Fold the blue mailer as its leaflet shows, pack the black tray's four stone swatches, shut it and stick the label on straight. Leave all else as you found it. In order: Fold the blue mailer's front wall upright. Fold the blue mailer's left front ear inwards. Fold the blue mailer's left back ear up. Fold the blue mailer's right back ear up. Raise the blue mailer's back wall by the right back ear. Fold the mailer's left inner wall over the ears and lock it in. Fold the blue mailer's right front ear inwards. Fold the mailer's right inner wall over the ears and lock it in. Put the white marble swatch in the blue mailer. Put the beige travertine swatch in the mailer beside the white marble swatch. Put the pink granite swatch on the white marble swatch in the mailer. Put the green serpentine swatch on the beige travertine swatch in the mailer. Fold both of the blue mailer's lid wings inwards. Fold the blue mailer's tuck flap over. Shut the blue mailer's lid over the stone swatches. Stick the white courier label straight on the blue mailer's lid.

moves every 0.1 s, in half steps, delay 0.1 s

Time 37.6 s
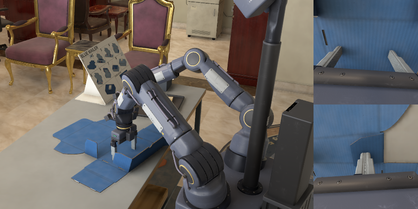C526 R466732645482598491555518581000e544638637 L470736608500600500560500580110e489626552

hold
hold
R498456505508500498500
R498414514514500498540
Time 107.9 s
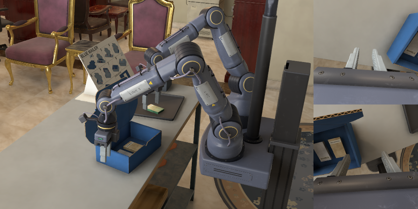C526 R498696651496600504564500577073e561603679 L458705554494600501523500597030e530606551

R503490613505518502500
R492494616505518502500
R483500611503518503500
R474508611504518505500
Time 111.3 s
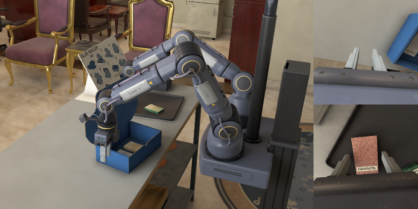C526 R465734722492598516590500544073e535635701 L458705554493600501523500597030e530606551

hold
R502498499500500500460
R502498499500500500460
R502498499500500500460
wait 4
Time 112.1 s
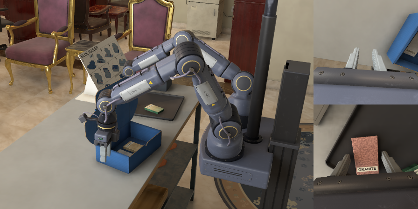C526 R465735722493598516590500544073e535635701 L458705554493600501523500597030e530606551

R503498501500500500460
R503498501500500500460
R503498501500500500490
R503498501500500500490
R503498501500500500490
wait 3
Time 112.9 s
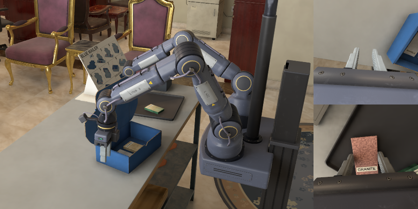C526 R465735722493598516590500544054e535635701 L458705554493600501523500597030e530606551

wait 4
R504498500
hold
hold
hold
R503484501
R503464501
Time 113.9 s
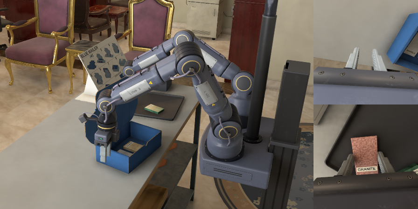C526 R465734722493598516590499544054e535635701 L458705554493600501523500597030e530606551

R504428498
R507400492
R519386480499496503500
R535394466500494500500
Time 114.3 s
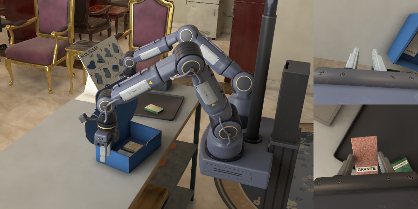C526 R465722721493598516590500544054e539628700 L458705554493600501523500597030e530606551

R547402454500494500500
R552408450499494498500
R554410449499492498500
R553410447500492500500
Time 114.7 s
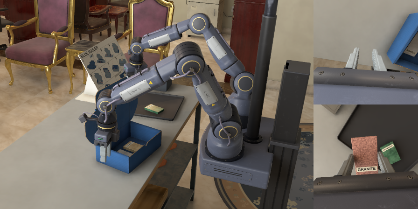C526 R475699711491598515588500548054e551613696 L458705554494600501523500597030e530606551

R554410445500492500500
R553410438500492500500
R551418428499490498500
R545430420499488498500
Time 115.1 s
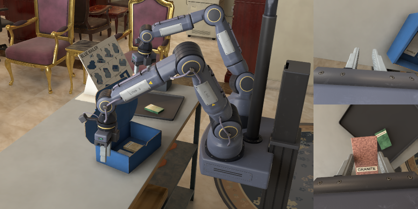C526 R485681700490598515585501553054e565603693 L458705554494600501523500597030e530606551

R539440407500486500500
R533454399500486500500
R526468389500484500500
R521482387499484498500
